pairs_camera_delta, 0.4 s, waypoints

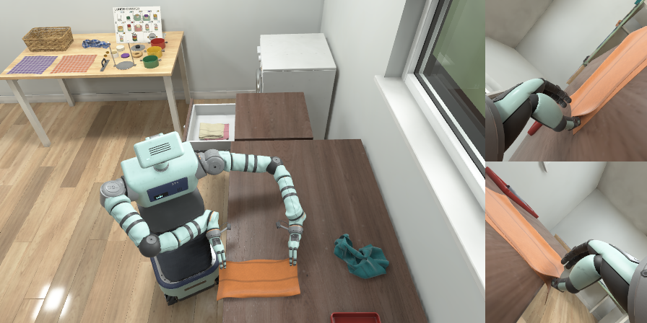R -85 438 1480, 17 97 15, 18 12 -98, 31, tips 13 17 104, 17 61 105, 3 61 105. L 210 425 1480, -3 99 15, 9 -15 98, 30, tips 12 -18 105, 18 -60 106, 3 -61 105. Base. Camera 2169, -3 -72 -70

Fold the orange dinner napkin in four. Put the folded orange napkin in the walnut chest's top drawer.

R: position x=-10 y=-27 z=+10 rotation rx=+2.9 ry=-4.8 rz=-3.2 grip=+1 thumb thumb_x=+0 thumb_y=+1 thumb_z=+0 index index_x=+0 index_y=-1 index_z=+0 middle middle_x=+0 middle_y=+0 middle_z=+0 | L: position x=-3 y=-29 z=+11 rotation rx=+3.2 ry=+0.5 rz=-0.1 grip=+1 thumb thumb_x=+0 thumb_y=+0 thumb_z=+0 index index_x=+0 index_y=+0 index_z=+0 middle middle_x=+1 middle_y=+0 middle_z=-1 | base forward=+0 left=+0 turn_left=+0.0
